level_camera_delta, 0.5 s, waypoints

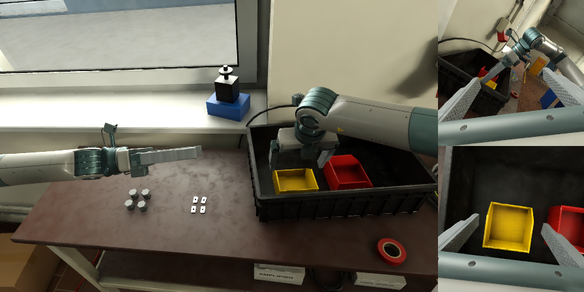R 172 568 505, 0 96 29, 100 -1 1, 128. L -101 435 449, 100 0 6, 4 -67 -74, 128. Camera 684, -6 68 73, 100 9 0

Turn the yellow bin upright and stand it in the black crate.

R499429499500500500500 L500500500500500500500
